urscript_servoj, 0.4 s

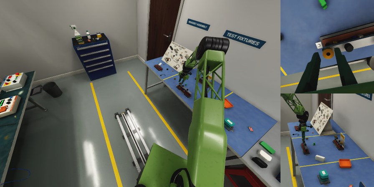R joints -11 62 77 0 41 -133, 1009 176 77, 0 0 -100, -59 -80 0, 33. Torso joints 816. Base. Camera 9 229 892, 58 29 -76, 45 -89 0
servoj([-0.1834, 1.0838, 1.3481, -0.0004, 0.7128, -2.3226])
rq_move(174)
set_torso([0.816])
set_base([0.000, 0.000, 0.0000])

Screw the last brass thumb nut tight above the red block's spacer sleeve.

servoj([-0.2099, 1.1655, 1.1048, 0.0029, 0.8686, -2.2903])
rq_move(152)
set_base([0.000, 0.000, 0.0004])
